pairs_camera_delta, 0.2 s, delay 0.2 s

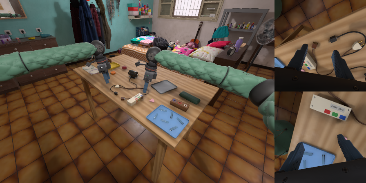R 53 -25 745, -18 83 53, 20 -49 85, 73. L -201 -82 799, 17 83 53, -10 -52 85, 53. Camera 566, 0 -81 -58

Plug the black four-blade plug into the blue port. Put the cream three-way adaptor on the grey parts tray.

R: position x=-48 y=+16 z=+24 rotation rx=+1.4 ry=-23.8 rz=-13.2 grip=-4 | L: position x=+10 y=+12 z=+48 rotation rx=+1.1 ry=+20.0 rz=+10.2 grip=-7
